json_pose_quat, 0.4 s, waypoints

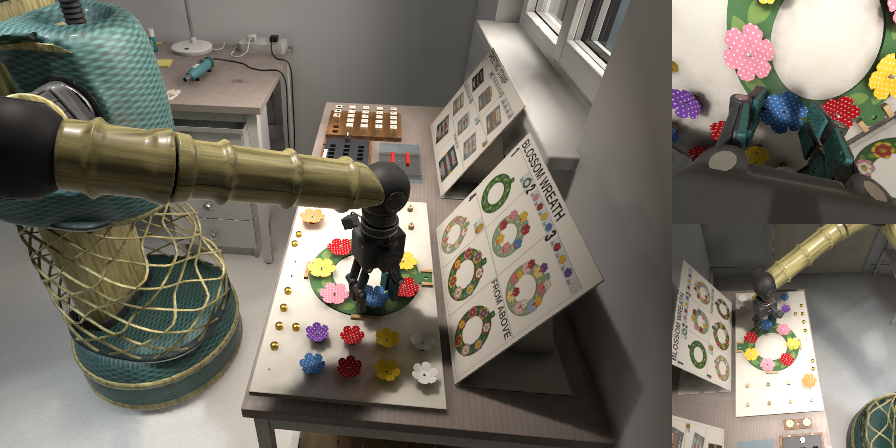R 792 -323 55, -1 -1 -100, 80 60 -1, 55. Camera 856 -939 694, -17 77 -61, 98 22 0
{"arm": {"position": [0.792, -0.323, 0.055], "rotation": [0.001, -0.446, -0.895, 0.004], "gripper": 0.055}}

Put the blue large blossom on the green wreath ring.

{"arm": {"position": [0.792, -0.323, 0.047], "rotation": [0.001, -0.449, -0.894, 0.003], "gripper": 0.053}}
